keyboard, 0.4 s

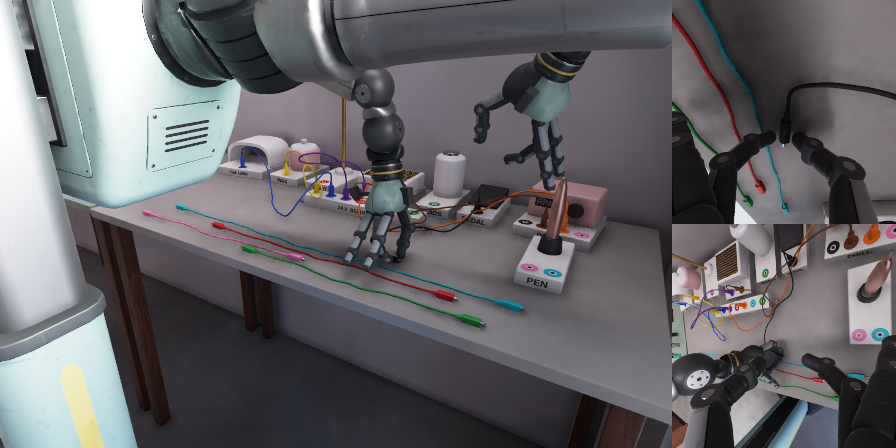R 267 158 707, -23 83 50, 74 48 -47, 40, tips 0 -30 145, 23 102 129, 0 28 146, -23 103 129. L 112 377 747, 11 98 -16, 74 2 67, 17, tips 0 18 145, 23 -103 129, 0 -17 146, -23 -99 132. Base. Camera 1180, 0 39 92, 100 1 0

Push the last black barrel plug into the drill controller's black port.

L> f4 x3 index 0 -1 -1 middle 0 1 0 ring 0 2 2
